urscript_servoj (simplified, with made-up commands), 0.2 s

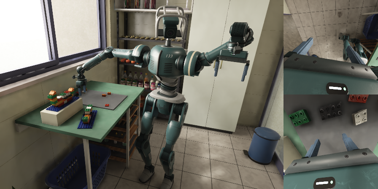R joints 66 92 -100 65 -74 60 37, 272 -691 55, -1 0 -100, -92 -39 1, 73. L joints 10 128 -1 93 128 -97 2, 333 479 451, 0 0 -100, 0 -100 0, 110. Torso joints 462. Base. Camera 1269 599 679, -78 -51 -37, -56 83 4
right: servoj([1.1474, 1.6026, -1.7403, 1.1430, -1.2933, 1.0463, 0.6375])
right: rq_move(86)
left: servoj([0.1767, 2.2366, -0.0193, 1.6275, 2.2404, -1.6974, 0.0324])
left: rq_move(0)
set_torso([0.462])
set_base([0.000, 0.000, 0.0000])

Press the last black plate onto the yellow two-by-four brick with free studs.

right: servoj([1.1475, 1.6020, -1.7400, 1.1431, -1.2943, 1.0470, 0.6386])
left: servoj([0.1740, 2.2365, -0.0184, 1.6258, 2.2404, -1.6969, 0.0316])
set_base([0.001, -0.009, 0.0009])
